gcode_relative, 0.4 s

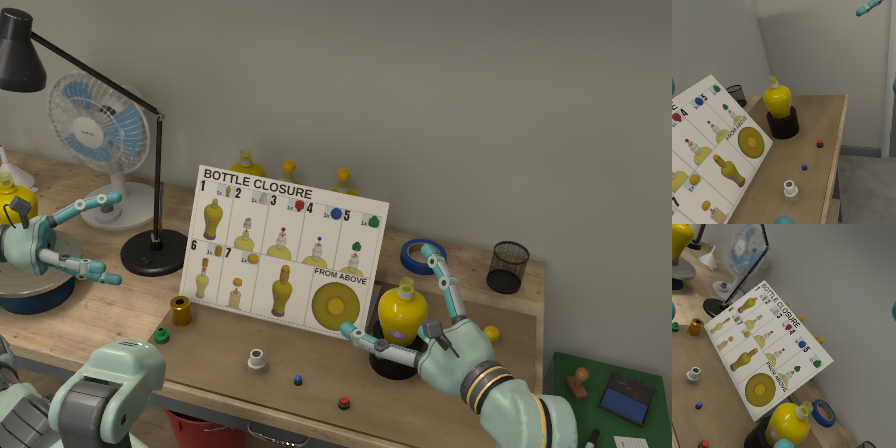R 404 -121 430, 40 91 -8, 92 -39 7, 142, tips 0 -82 147, 71 41 147, -71 41 147. L 294 351 354, 65 -75 -8, -70 -64 32, 142, tips 0 82 147, 71 -41 147, -71 -41 147. Base. Camera -170 -386 1016, 67 44 -59, 58 -81 6

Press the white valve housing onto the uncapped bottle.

T1 G91 G1 X-0.6 Y-0.4 Z0.0
T2 G91 G1 X-0.6 Y-0.4 Z0.0
M100 (base) 2.6 0.5 1.0
